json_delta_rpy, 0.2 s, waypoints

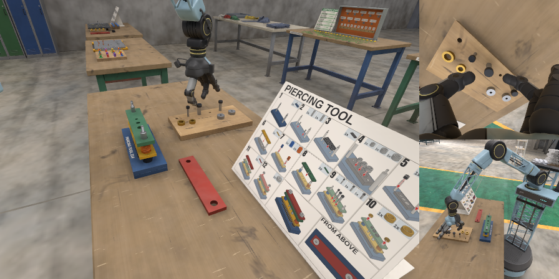R 750 -341 89, 0 -1 -100, 94 -33 1, 56, tips 0 -41 164, 30 125 157, 0 39 166, -30 122 159. Base. Camera -144 -483 471, 84 9 -54, 12 -99 1

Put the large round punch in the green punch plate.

{"arm": {"position": {"x": -0.4, "y": -0.9, "z": -6.2}, "grip": 0.31, "thumb": {"thumb_x": 0.0, "thumb_y": 6.0, "thumb_z": -6.0}, "index": {"index_x": 0.0, "index_y": 0.1, "index_z": -0.1}, "middle": {"middle_x": 0.0, "middle_y": -6.0, "middle_z": -6.0}, "ring": {"ring_x": 0.0, "ring_y": 2.7, "ring_z": -2.6}}}
